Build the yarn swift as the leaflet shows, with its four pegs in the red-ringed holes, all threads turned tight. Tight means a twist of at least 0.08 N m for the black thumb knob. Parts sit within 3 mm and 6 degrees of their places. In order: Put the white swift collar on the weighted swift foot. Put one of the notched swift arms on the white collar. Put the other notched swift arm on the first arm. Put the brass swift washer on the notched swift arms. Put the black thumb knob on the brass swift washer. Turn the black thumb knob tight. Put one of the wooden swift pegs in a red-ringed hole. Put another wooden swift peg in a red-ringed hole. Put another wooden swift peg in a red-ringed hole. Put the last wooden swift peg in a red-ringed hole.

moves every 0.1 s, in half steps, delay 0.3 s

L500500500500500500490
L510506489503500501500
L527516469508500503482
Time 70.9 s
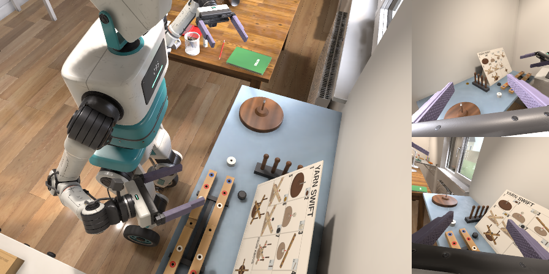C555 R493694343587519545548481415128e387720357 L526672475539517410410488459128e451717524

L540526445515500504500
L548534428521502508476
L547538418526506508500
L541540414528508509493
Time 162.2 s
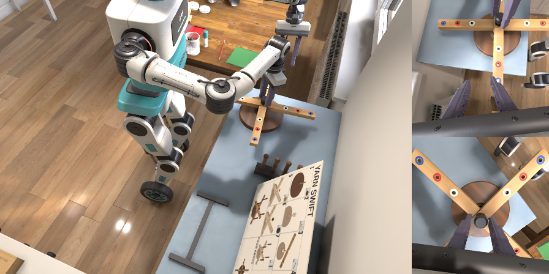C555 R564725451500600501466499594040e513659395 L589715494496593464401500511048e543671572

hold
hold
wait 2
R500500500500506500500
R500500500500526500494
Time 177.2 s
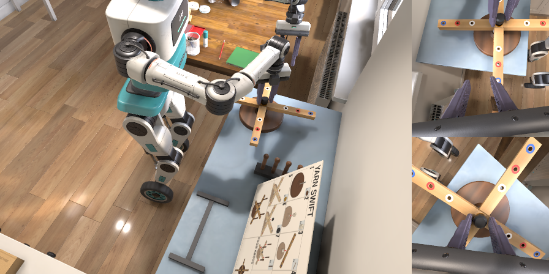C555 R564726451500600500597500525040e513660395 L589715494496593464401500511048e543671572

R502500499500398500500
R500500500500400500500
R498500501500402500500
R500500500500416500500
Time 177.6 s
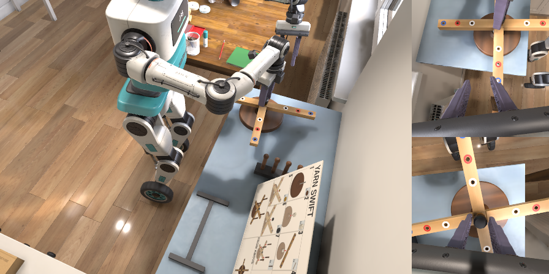C555 R563726451500600500551500586040e513660395 L589715494496593464401500511048e543671572

R500500500500436500500
R500500500500464500500
hold
hold
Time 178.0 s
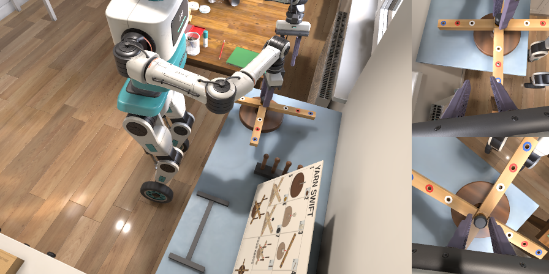C555 R563726451500600500482500598040e513659395 L589715494496593464401500511048e543671572

R500500500500500500485
hold
hold
hold
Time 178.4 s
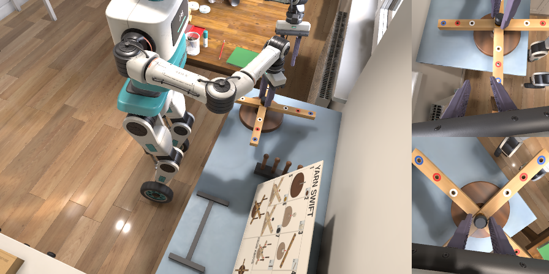C555 R563726451500600500467500594040e513659395 L589715494496593464401500511048e543671572

R502500499500506500500
R502500499500526500494
R500500500500550500500
R500500500500574500500
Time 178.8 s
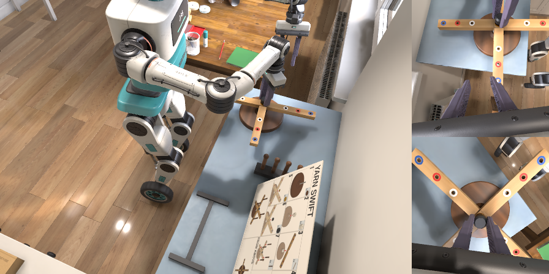C555 R563726451500600500467500594029e513659395 L589715494496593464401500511048e543671572

R500500500500592500500
R502500499500598500500
R502500499500600500500
R502500499500600500500
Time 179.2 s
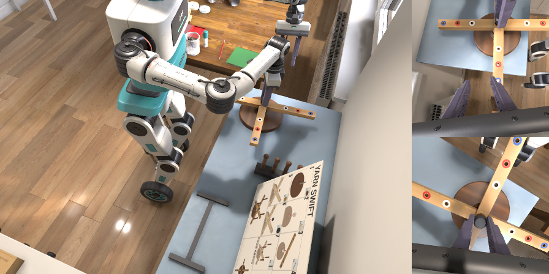C555 R563726451500600500511500599029e513659395 L589715494496593464401500511048e543671572

R500500500500600500500
R500500500500600500500
R500500500500600500500
R502500499500600500500
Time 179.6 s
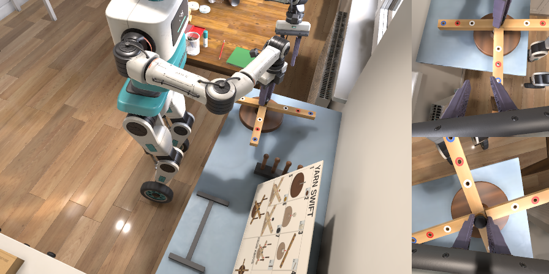C555 R563726451500600500577500564029e513660395 L589715494496593464401500511048e543671572

R502500499500598500500
R502500499500598500500
R502500499500600500500
R502500499500600500500
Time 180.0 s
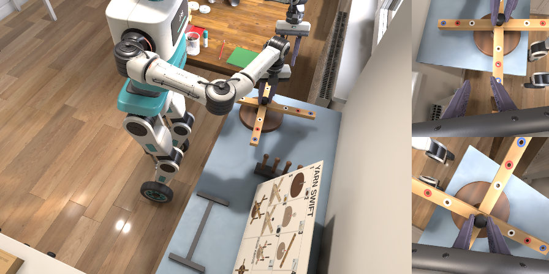C555 R563726451500600500600500493029e513661395 L589715494496593464401500511048e543671572

R502500499500600500500
R502500499500600500500
R502500499500600500500
R502500499500600500500
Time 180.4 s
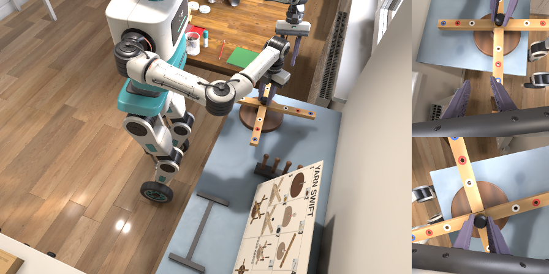C555 R563726451500600500568500427029e513662395 L589715494496593464401500511048e543671572

R502500499500600500500
R502500499500600500500
R502500499500598500500
R502500499500598500500
